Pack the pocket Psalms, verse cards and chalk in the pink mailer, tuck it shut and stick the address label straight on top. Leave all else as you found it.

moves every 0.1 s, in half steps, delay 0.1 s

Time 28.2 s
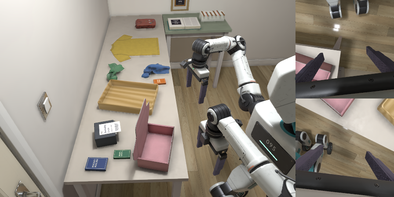C541 R549685467500600500471500596128e605641511 L550701381500600500529500404128e580646314

hold
R500496500 L500496500
R500488500e500488500 L500488500e500488500
R500476500e500476500 L500476500e500476500
R500466500e500466500 L500466500e500466500
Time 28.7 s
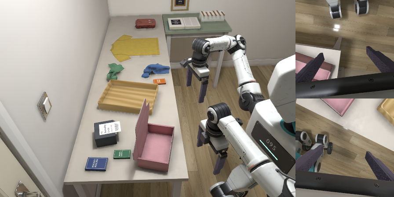C541 R549683467500600500471500596128e605640511 L550699381500600500529500404128e580645314

R500458500e499460498 L500458500e501460502
R500452500e501456497 L500452500e501456502
R500454500e501456497 L500454500e501458502
R500462500e500460500 L500462500e500462500
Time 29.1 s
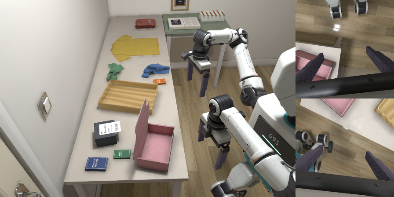C541 R549673467500600500471500596128e605632510 L550689381500600500529500404128e581636314

R500464500e498462501 L500464500e500462500
R500460500e498462501 L500462500e500460500
R500458500e500460500 L500458500e500460500
R500462500e500460500 L500462500e500462500
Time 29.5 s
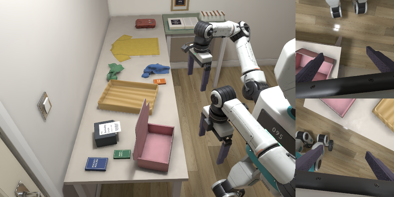C541 R549664467500600500470500596128e605623510 L550680381500600500529500404128e581627314

R500464500e500462500 L500462500e500462500
R500464500e500464500 L500464500e500462500
R500462500e500462500 L500462500e500462500
R500462500e500462500 L500462500e500462500
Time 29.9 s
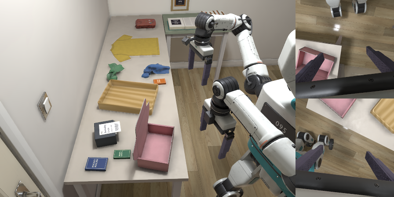C541 R549656467500600500471500596128e605614510 L550672381500600500529500404128e581619314

R500464500e500462500 L500464500e500462500
R500464500e500462500 L500464500e500462500
R500460500e500462500 L500460500e500462500
R500462500e498462501 L500462500e500464500
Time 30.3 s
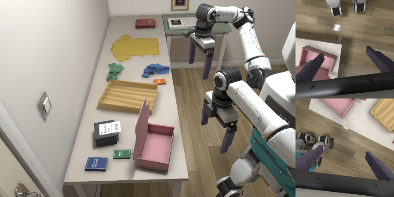C541 R549647467500600500471500596128e605605510 L550663381500600500529500404128e581610314

R500466500e499464503 L500466500e499464498
R500472500e500466504 L500472500e497464497
R500482500e499476503 L500482500e499474498
hold
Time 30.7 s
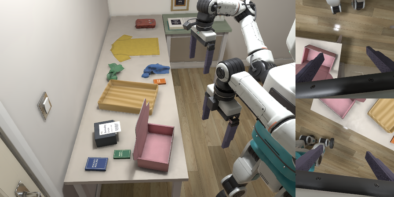C541 R549640467500600500470500596128e605597511 L550656381500600500529500404128e580602314

hold
hold
hold
L500498500
hold
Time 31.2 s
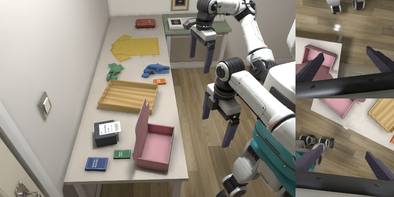C541 R549640467500600500470500596128e605596511 L550656381500600500529500404128e580601314

R499500498
R499502492496504500500
R497504484489506500500
R496508476484510498500
R495510469481514497500e500508504
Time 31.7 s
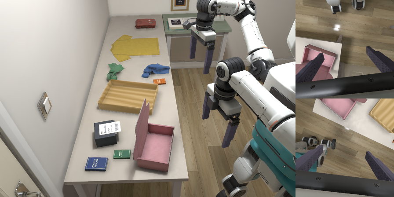C541 R548640465500600496473504596128e604597511 L550656381500600500529500404128e580601314

R496510460477516497500e502508505
R494508450472520495500e500514509
R492504442466524493500e496522511
R490500437460528489500e496524511
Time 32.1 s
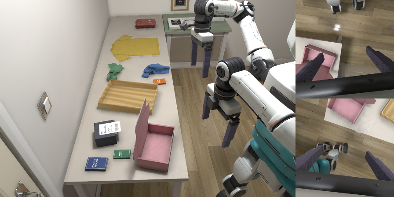C541 R547643456502598478486522597128e604600513 L550656381500600500529500404128e580600314

R487494431457530486500e496526511
R485486426455534482500e494528511
R481476421450538476500e492530512
R476466421445542469500
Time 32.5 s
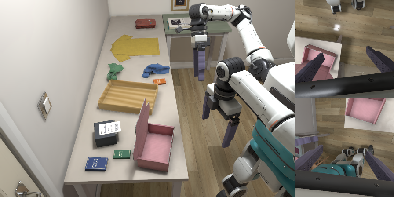C541 R544641441503586448512551585128e603605515 L550656381500600500529500404128e580601314

R470456426444544461500
R462446429441546456500
R452436436438546448500e487540510
R443430449436546438500e482544508
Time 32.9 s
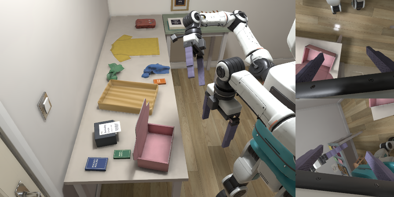C541 R538632424500555417554570547128e601612517 L550656381500600500529500404128e580600314

R429430461434546429500e478542505
R417436475432544420500e480540504
R406446489433540411500e475542502
R393464501432538403500e471544499
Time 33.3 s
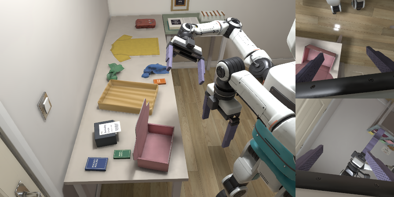C541 R522617415485512402592538491128e596622519 L550656381500600500529500404128e580600314

R382488510431536397500e471540498
R378514516432532394500e469538494
R380536520435532395500
R389552520440532404500
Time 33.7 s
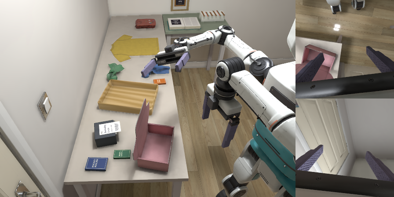C541 R497614417457485411582452468128e589631518 L550656381500600500529500404128e580600314

R405554517451532419500
R426550511469530435500e468516488 Le500498500
R450540505485526452500e471504489
R464538503497520458500e474498492
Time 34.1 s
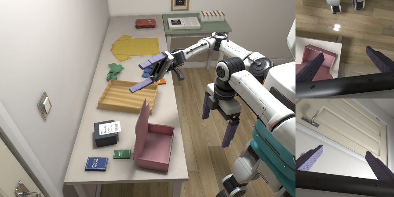C541 R477625420430491430530406483128e582637516 L549656381500600500529500404128e580600314

R477530508503512468500e486492493 Le500498500
R486520517504508479500e493490499
R489512520504508485500e500490500 Le501500502
R490512522505508487500e500490500
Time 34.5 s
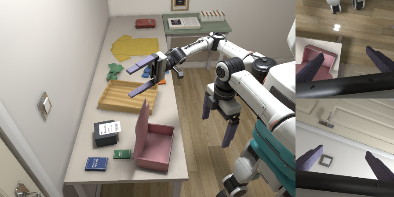C541 R471632422422509438503402481128e579636514 L550656381500600500529500404128e580600314

R492508521505506487500e503488501 Le501498502
R496512521504504485500e502488499
R498508520503502486500e504490500 Le497508499
R501512517503502486500e504492500
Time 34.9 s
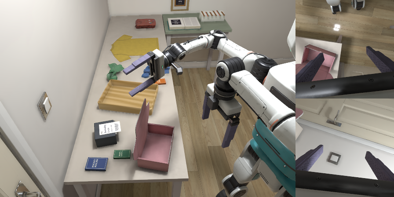C541 R469635427421520442492403477128e579634514 L550656381500600500529500404128e581600314

R503508516503502488500e507492501
R507510516503500486500e505488502 Le502498499
R508508514503498486500e505490502
R508514514500500480500e501492497
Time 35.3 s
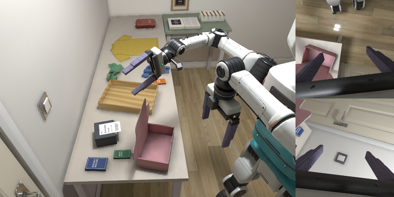C541 R470637430423530443481405476128e580631515 L550656381500600500529500404128e580600313

R508538518495508459500e493480494
R508558529490522437500e481466486
R511566535488534427500e475462483
R516560537488540429500e474464481
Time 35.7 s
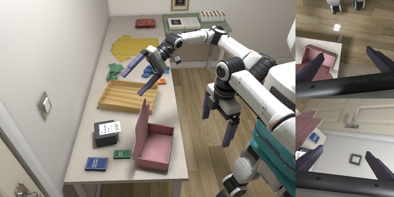C541 R472645435432550447451414482128e578627513 L550656381500600500529500404128e580600314

R520550537492542436500e473460477
R525538537496544441500
R529530537498546446500
R531522537501546452500
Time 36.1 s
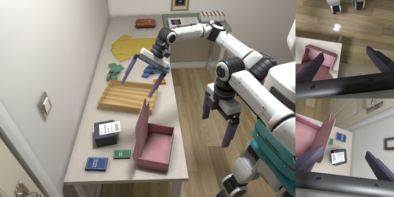C541 R477656443450577461414449510128e573619509 L550656381500600500529500404128e580600314

R532514534503546457500
R534508533505546461500
R535502530504544465500
R534498529505540467500
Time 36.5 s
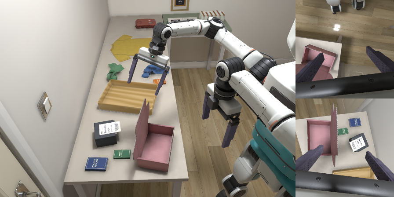C541 R485660452470593479412482545128e568612503 L550656381500600500529500404128e580600314

R534494527507538471500
R531492521507536475500
R530490519508532479500
R528488518509528481500
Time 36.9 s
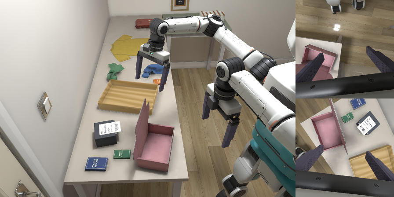C541 R492658457484598489425495566128e566608501 L550656381500600500529500404128e580600314

R523488514508526483500
R521490513507522486500
R517490510507518490500
R514490507506514493500
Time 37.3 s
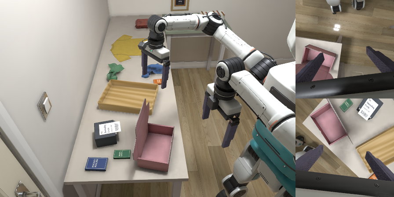C541 R498655461496600497441500581128e565605497 L550656381500600500529500404128e580600314

R511492506504510494500
R508496503502506495500
hold
R501500502500502500500
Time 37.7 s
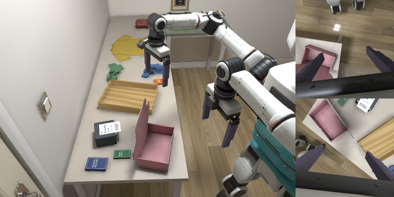C541 R500654461500600500446500584128e564604496 L550656381500600500529500404128e580600314

hold
hold
hold
B500500498
B500500488
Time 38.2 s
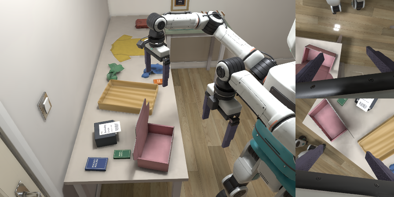C541 R500654462500600500447500585128e564604496 L550656381500600500529500404128e580600314

B500500472
B500500457
R502500504 L500500504 B500500445
R502500504 B500500437
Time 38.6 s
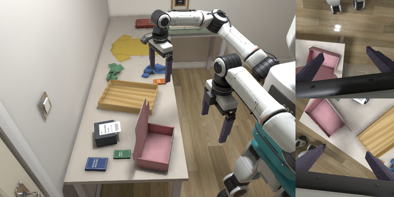C541 R506654472500600500454500589128e573604502 L549656388500600500522500402128e575600319

B500500432
B500500432
B500500437
B500500445
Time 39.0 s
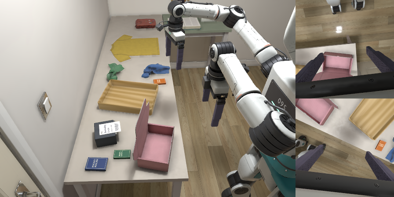C541 R526654499500600500473500596128e597604514 L551656408500600500501500400128e561600334

B500500457
R499500498 B500500471
L499500498 B500500486
R497500497 L498500496 B506500490
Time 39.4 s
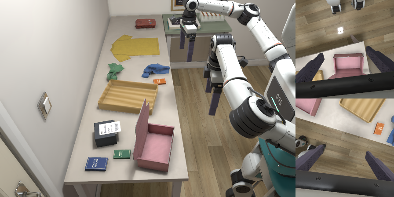C541 R542654514499600500486500599128e615604519 L554656420500600500488500401128e555600346

B519500479
R496502502 L496502502 B534499461
B545498447
R500504504 L498502505 B551497439
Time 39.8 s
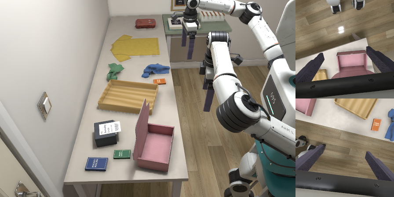C541 R543653521499600501493499600128e616604522 L549656426500600500481500402128e544600353

B552497438
B546498445
B535498457
B521499474
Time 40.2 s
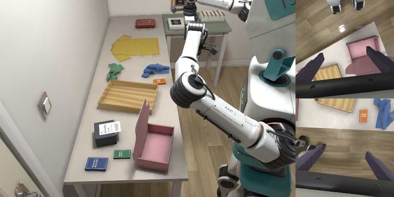C541 R547654542500600500512500599128e619604529 L535656449500600500463500407128e517600376

R503498497 B507500491
R500496496 L502498495
hold
hold
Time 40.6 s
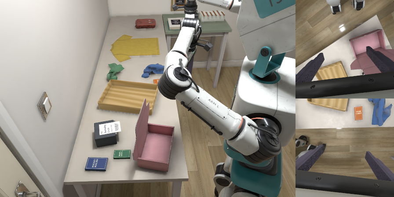C541 R548654547500600500516500599128e620604531 L532656454500600500459500409128e511600383

hold
hold
hold
R492520506502498504460 L478504490500492500473
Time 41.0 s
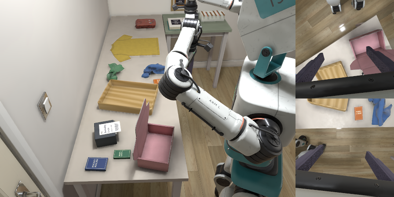C541 R548654547500600500516500599128e620604531 L533656454500600500459500409128e511600383

R481544517501496506460 L453508481499482498500
R471564524500494509460 L431512471498472496500
R464574529501492513500e500542515 L414514463500466496500
R467570525503492512460 L404516461500462496500
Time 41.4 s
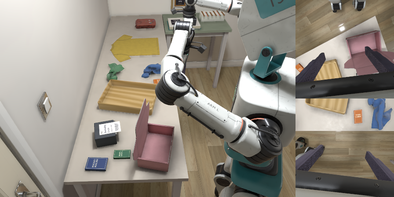C541 R544665551495600500512500599116e619610533 L521658449502600500474500403101e506603374

R473560523503494512464 L403514464498462496500
R473558523501494513500 L409516466498464496500
R473564523501494513500 L415514471499466498500
R475560522500494511500 L427514477499470498500
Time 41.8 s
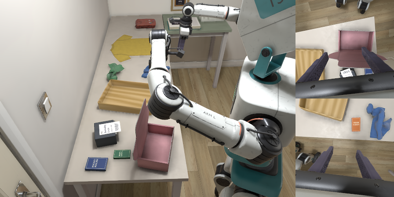C541 R538677556487599501508500600069e619615535 L502661442505600500499500400101e502606368

R476554519501494508500 L436514482499474498500
R474556520502494510500e488514503 L428516481501470497500
R471562524500494511500 L419520479501464497500
R475558522500496511500 L423524479501466497500
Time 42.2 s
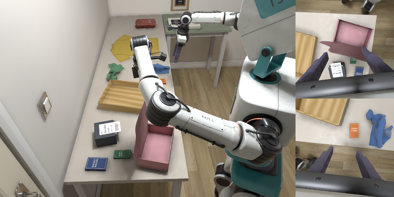C541 R532690560480598501503500600069e617619536 L486664437507600502523500403101e500610364

R476554519500496511500 L434524485502470499500
R476554519500494511500 L437528486502468499500
R472558521500494511500 L436534484501464497500
R472560521500494511500 L441538484501466497500
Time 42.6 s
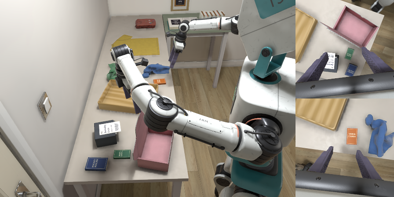C541 R527703565472596500499500600069e613625536 L471670433509599505547500412101e499614364

R473558523500494511500 L451540487502468499500
R471566524500492511500e465534496 L457550486502464499500
R467572525501492513500e458542494 L460562483504462498500
R473562523500494511500 L466564482504464498500e491522480
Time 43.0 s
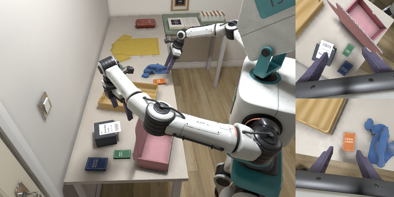C541 R520717570465594497493500600069e606632536 L459679430509599508569500427101e498620364

R483544516499496507500 L475560483504466498500e491522475
R491520508 L484564483504466498500e493528468
R496506502501500502500 L486580478504462498500
L491590474504458500500
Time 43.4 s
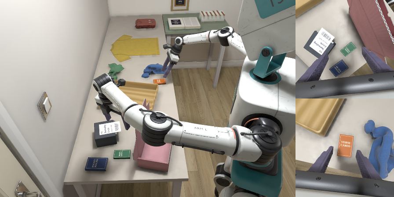C541 R516728573460592495490501599069e599640534 L453694426508599514586500449101e496626359

L496598471504454500500
L501598471504456498500
R501500502 L504592474505460498500
L504572479504468500500
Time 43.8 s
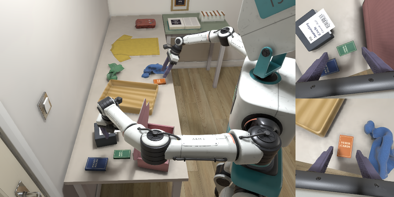C541 R516727573460591496490500599069e600640534 L452715420503598518598500480101e495635349

L502548484502478499500
L501524493502488499500
hold
hold
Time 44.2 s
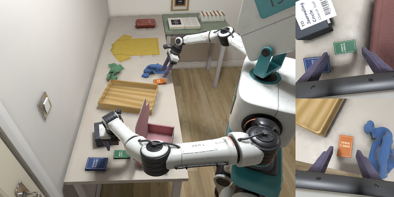C541 R516727573460591496490500599069e600640534 L453727416500598521600500499101e495640344

hold
hold
L500518504
L500538509
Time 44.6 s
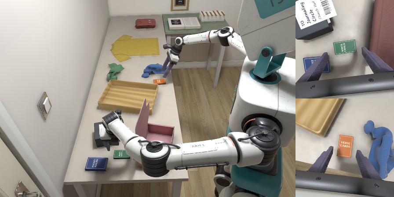C541 R516727573460591496490500599069e600640534 L452727416500598521600500499101e495640344

L500550511
L499548512
L500542509
L501534508500500500496
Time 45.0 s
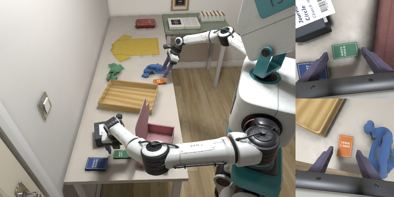C541 R516727573460591496490500599069e600640534 L452739419501598521600500499101e495647349

L501530506
L500526504
L500514504
hold
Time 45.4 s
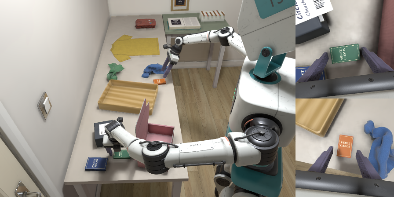C541 R516727573460591496490500599069e600640534 L453744420501598521600499499097e496650351

L500500500501500502497
hold
L500500500500500500496
hold
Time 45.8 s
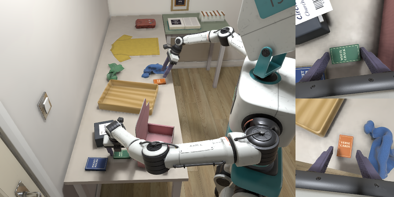C541 R516727573460591496490500599069e600640534 L452744420500598521600500499090e496650351

L500500500500500500496
hold
L499500498500500500496
hold
L500500500
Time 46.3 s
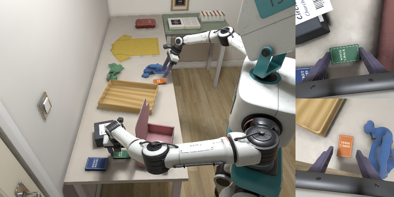C541 R516727573460591496490500599069e600640534 L452744420500598521600500499086e496650351

hold
L500500500500500500506
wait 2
L500476500
L500448500
L497424503500496500500
L494412507499492498500e495448493
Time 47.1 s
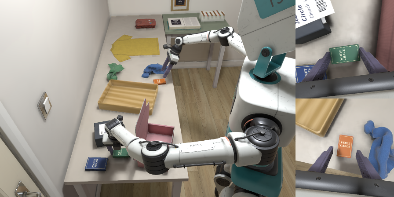C541 R516727573460591496490500599069e600640534 L452736420500598521600501499086e495644348

L491400508499488498500
L489396509500484500500
L493394510500484500500
L497394508500484500500
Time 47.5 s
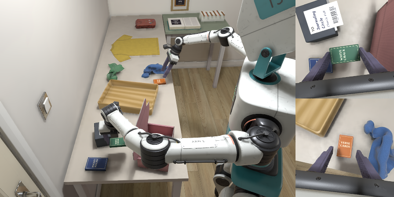C541 R516727573460591496490500599069e600640534 L450717422498598521600500508086e495635348

L506396504500486500500
L514402498499488498500
L517420495499490498500
L519436494500492500500
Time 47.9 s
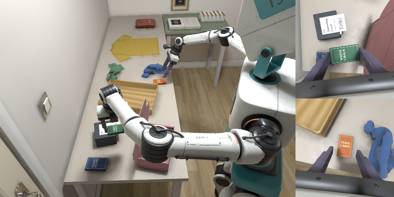C541 R516727573460591496490500599069e600640534 L452694422496598521598500519086e496624346

L530434489500492500500e508458479
L540426487499490498500
L547430484499490498500
L551440482500492500500
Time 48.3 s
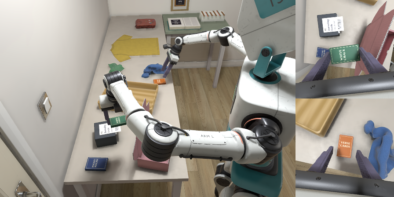C541 R516727573460591496490500599069e600640534 L458678420494598520597500526086e498615341

L554450483500492500500
L556460482499494498500
L561470484499494498500
L567480484499494498500
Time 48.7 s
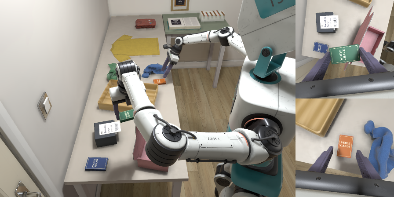C541 R516727573460591496490500599069e600640534 L470667416493598520595501532086e501609333

L568500486499494498500
L563518490499492498500e510494478
L556536497500492500500e506498484
L549550503500494500500e499506494
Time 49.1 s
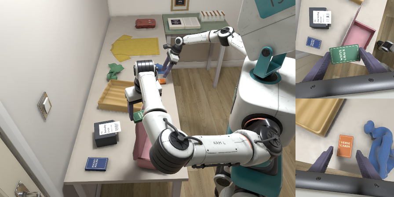C541 R516727573460591496490500599069e600640534 L485666413492598519593501537086e504607327

L543560508501494497500
L533566512501492497500
L525580517500492500500
L519594524500492500500
